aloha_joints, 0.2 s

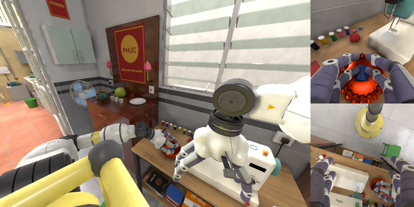R joints 112 3 -88 102 -68 88 155, 449 129 1071, 0 0 -100, -56 83 0, 202, tips 30 -117 235, 29 116 235, -29 116 235, -29 -116 235. L joints -7 64 -2 124 -119 45 -87, 677 464 820, 68 -39 -62, -49 -87 0, 18, tips 29 22 234, 29 -21 235, -29 -23 235, -29 23 235. Torso joints 600. Camera 131 70 1500, 60 69 -41, 76 -65 0
[-0.121, 1.109, -0.034, 2.171, -2.081, 0.793, -1.520, 0.09, 0.029, 0.022, 0.234, 0.029, -0.021, 0.235, -0.029, -0.023, 0.235, -0.029, 0.023, 0.235, 1.958, 0.044, -1.542, 1.782, -1.183, 1.534, 2.712, 1.00, 0.030, -0.117, 0.235, 0.029, 0.116, 0.235, -0.029, 0.116, 0.235, -0.029, -0.116, 0.235, 0.600]

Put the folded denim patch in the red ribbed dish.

[-0.112, 1.124, -0.021, 2.184, -2.067, 0.808, -1.506, 0.09, 0.029, 0.021, 0.235, 0.029, -0.021, 0.235, -0.029, -0.022, 0.235, -0.029, 0.022, 0.235, 1.958, 0.044, -1.542, 1.782, -1.183, 1.534, 2.712, 1.00, 0.030, -0.117, 0.235, 0.029, 0.116, 0.235, -0.029, 0.116, 0.235, -0.029, -0.116, 0.235, 0.600]
